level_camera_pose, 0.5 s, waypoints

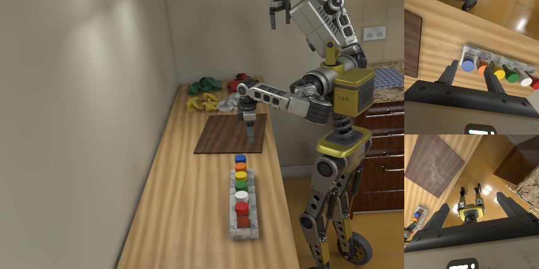R 343 456 2044, 0 100 0, 73 0 69, 110. L 101 755 1443, -1 100 -1, 1 -1 -100, 60. Base. Camera 974, -6 45 89, 99 13 0
R586614761500600500573500569110 L525689611499600499501499400060 B500500500

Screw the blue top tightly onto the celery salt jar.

L526688611500600499501499400060
